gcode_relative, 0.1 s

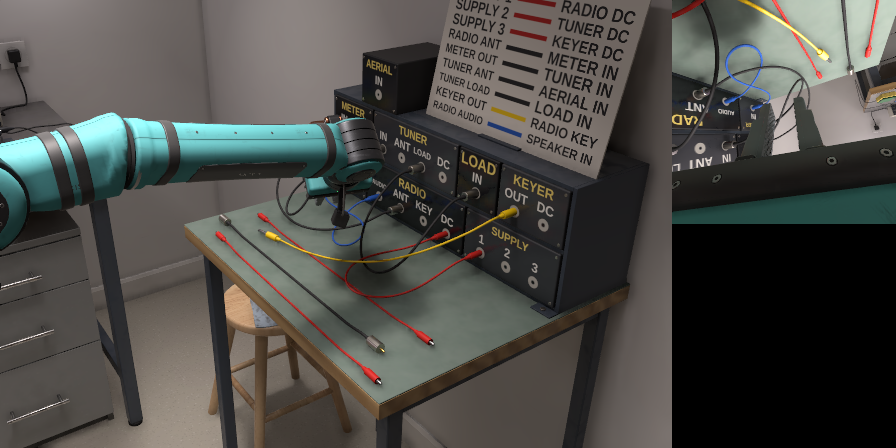R 840 32 142, 35 64 -68, -88 47 -1, 23. Camera 15 -841 688, 62 64 -45, 72 -70 -1

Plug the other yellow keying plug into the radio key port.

G91 G1 X-6.8 Y14.4 Z-4.2 A0.1 B0.2 C3.4 S22.6
